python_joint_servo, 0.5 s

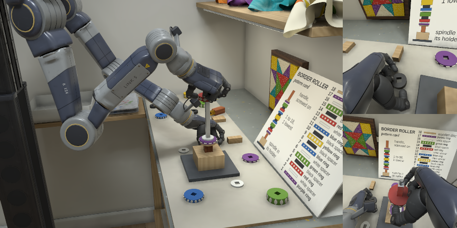R joints 28 19 -16 112 28 -89 23, 499 -187 233, 9 50 -86, 98 -21 -2, 33, tips 15 14 111, 15 79 110, 6 45 63, -10 43 56, -22 41 51. L joints -7 33 -61 59 -16 -60 118, 549 -70 9, 27 -38 -88, -82 -57 0, 28, tips 16 -17 107, 16 -77 108, 7 -44 74, -10 -40 66, -22 -39 59. Torso joints 648. Base. Camera 290 -1111 544, 10 93 -35, 99 -13 -5
right.servo_j([0.482, 0.335, -0.286, 1.950, 0.488, -1.546, 0.404])
right.gripper.move(0.033)
right.move_thumb(0.015, 0.014, 0.111)
right.move_index(0.015, 0.079, 0.110)
right.move_middle(0.006, 0.045, 0.063)
right.move_ring(-0.010, 0.043, 0.056)
right.move_little(-0.022, 0.041, 0.051)
left.servo_j([-0.119, 0.572, -1.056, 1.030, -0.280, -1.051, 2.056])
left.gripper.move(0.028)
left.move_thumb(0.016, -0.017, 0.107)
left.move_index(0.016, -0.077, 0.108)
left.move_middle(0.007, -0.044, 0.074)
left.move_ring(-0.010, -0.040, 0.066)
left.move_little(-0.022, -0.039, 0.059)
torso.move(0.648)
base.move(0.000, 0.000, 0.000)

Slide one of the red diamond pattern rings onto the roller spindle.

right.servo_j([0.494, 0.127, -0.280, 1.799, 0.472, -1.247, 0.209])
right.gripper.move(0.018)
right.move_thumb(0.016, 0.020, 0.111)
right.move_index(0.015, 0.074, 0.110)
right.move_middle(0.006, 0.045, 0.062)
right.move_little(-0.021, 0.041, 0.051)
left.servo_j([-0.120, 0.573, -1.056, 1.029, -0.280, -1.051, 2.056])
left.move_ring(-0.010, -0.040, 0.065)
left.move_little(-0.022, -0.040, 0.059)
